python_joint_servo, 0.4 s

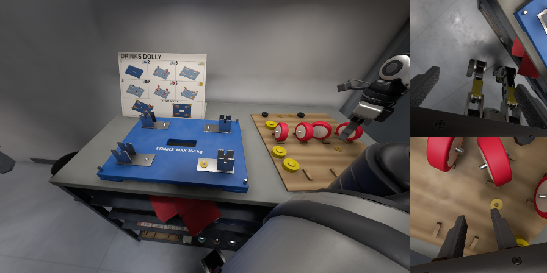R joints 87 124 -83 94 92 -94 -36, 135 -641 955, 0 0 -100, 9 -100 0, 36. L joints 120 48 -89 112 118 -104 68, 359 179 1109, 0 0 -100, 0 -100 0, 110. Torso joints 379. Base. Head -34 42. Camera 109 -47 1259, 62 -42 -67, -56 -83 0
right.servo_j([1.513, 2.172, -1.456, 1.636, 1.610, -1.640, -0.621])
right.gripper.move(0.036)
left.servo_j([2.094, 0.833, -1.551, 1.948, 2.058, -1.808, 1.178])
left.gripper.move(0.110)
torso.move(0.379)
base.move(0.000, 0.000, 0.000)
head.move(-0.593, 0.731)

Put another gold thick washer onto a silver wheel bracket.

right.servo_j([1.558, 2.143, -1.586, 1.489, 1.576, -1.546, -0.745])
left.servo_j([2.090, 0.835, -1.553, 1.953, 2.054, -1.804, 1.179])
torso.move(0.381)
